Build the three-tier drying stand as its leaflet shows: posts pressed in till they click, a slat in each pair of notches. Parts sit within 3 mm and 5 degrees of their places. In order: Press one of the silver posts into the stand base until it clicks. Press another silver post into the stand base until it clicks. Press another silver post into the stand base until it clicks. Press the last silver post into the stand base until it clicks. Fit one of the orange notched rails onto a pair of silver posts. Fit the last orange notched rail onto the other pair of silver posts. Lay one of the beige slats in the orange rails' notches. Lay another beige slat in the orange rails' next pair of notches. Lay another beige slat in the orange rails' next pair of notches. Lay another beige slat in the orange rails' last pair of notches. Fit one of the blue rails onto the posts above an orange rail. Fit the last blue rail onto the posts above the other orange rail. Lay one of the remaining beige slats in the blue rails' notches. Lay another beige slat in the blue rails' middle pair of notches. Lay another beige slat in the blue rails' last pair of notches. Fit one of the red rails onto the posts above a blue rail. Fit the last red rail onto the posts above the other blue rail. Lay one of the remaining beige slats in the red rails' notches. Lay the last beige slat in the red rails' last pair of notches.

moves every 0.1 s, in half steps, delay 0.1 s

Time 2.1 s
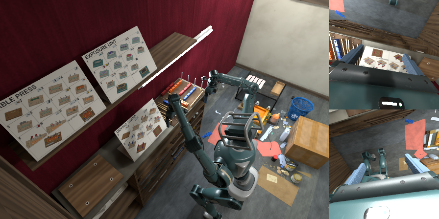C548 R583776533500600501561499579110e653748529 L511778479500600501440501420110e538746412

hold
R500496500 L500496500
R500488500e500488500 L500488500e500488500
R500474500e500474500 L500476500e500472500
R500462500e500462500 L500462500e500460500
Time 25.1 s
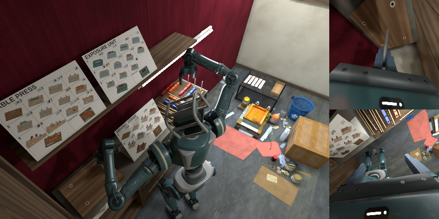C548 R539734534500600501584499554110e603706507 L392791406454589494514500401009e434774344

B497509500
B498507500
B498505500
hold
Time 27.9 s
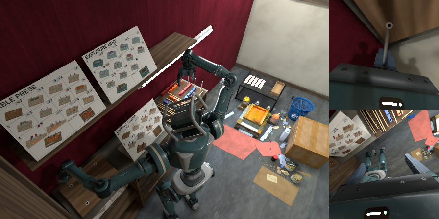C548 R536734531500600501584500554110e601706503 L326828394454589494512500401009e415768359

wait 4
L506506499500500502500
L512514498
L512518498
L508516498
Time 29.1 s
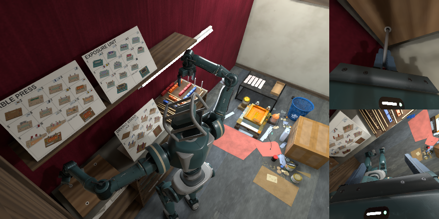C548 R537734531500600501584500554110e600706503 L329831393453588494512500401009e416768357

hold
hold
L500510500
L498508500
L498506498
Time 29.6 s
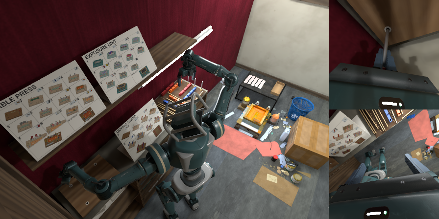C548 R536735531500600501584500554110e601706503 L329831393452588494512500401009e416768357

L500506498
L502506498
hold
L504506499
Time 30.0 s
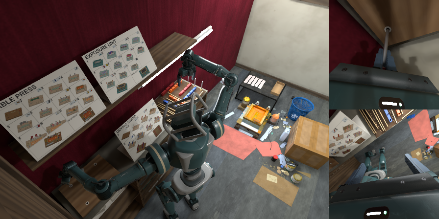C548 R536734531500600501584500554110e600706503 L328831393453588495512500401009e416768357

hold
L504506501
L503506504
L501506504
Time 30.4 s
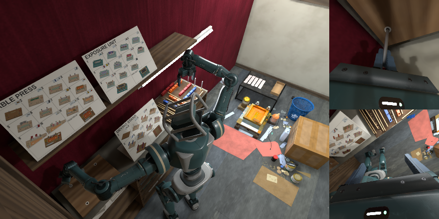C548 R536734531500600501584500554110e600706503 L329831393452588494512500401009e417768356

L499506504
L496506503
L496506503
L496506503
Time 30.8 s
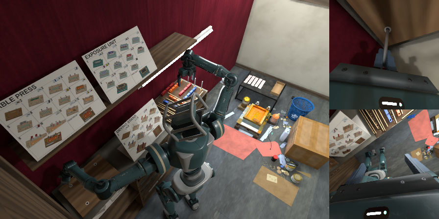C548 R536734531500600501584500554110e600706503 L329831393453588494512500401009e416768357

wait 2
L496506501
L496506499
L497506496
L499506494
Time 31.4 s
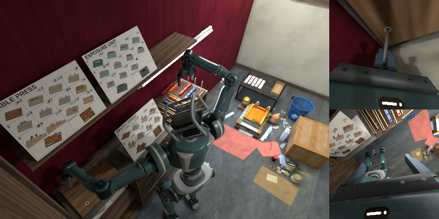C548 R536734531500600501584500554110e600706503 L328831393454589494512500401009e416768358

L501506496
L503506495
L506506499
L506506501
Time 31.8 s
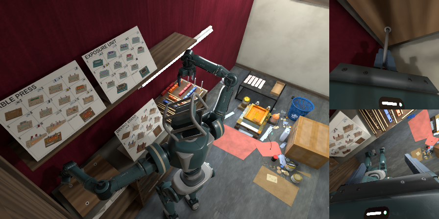C548 R536734531500600501584500554110e600706503 L329831393453588495512501401009e417768357

L503506504
L499502504
L497498505
L495498505
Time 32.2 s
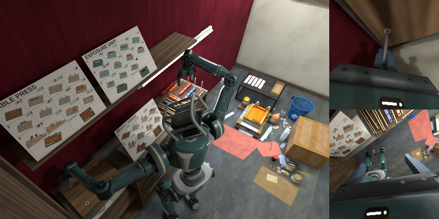C548 R536734531500600501584499554110e600706503 L329832393453588494512500401009e416768357

L494500503
L494500501
L494500501
hold
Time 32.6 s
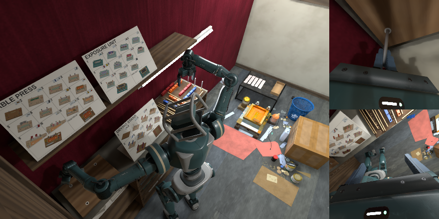C548 R536734531500600501584500554110e600706503 L329832394454589494512499401009e416768358

hold
L496502501
L498506500
L500508500
L502508500
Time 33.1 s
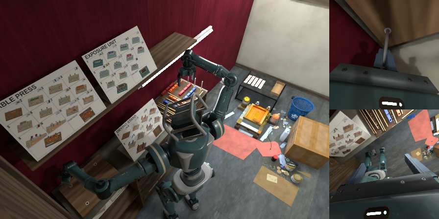C548 R536734531500600501584500554110e600706503 L329832393454589494512500401009e416768358

hold
L500502500
hold
hold
L500512500
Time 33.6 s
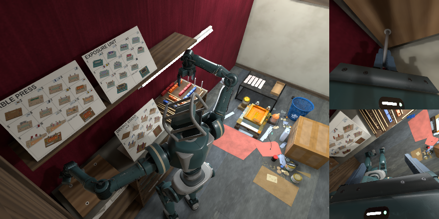C548 R536734531500600501584499554110e600706503 L329833393453588494512500401009e416768357

L500524500
L500530500
L500530500
L498530500
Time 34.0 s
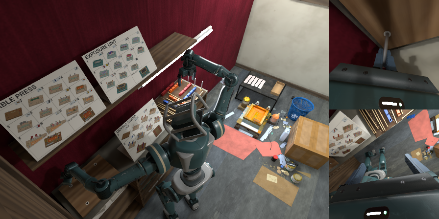C548 R537734531500600501584500554110e600706503 L329835393452588494512500401009e416769358

hold
hold
hold
L498522500
L498512500
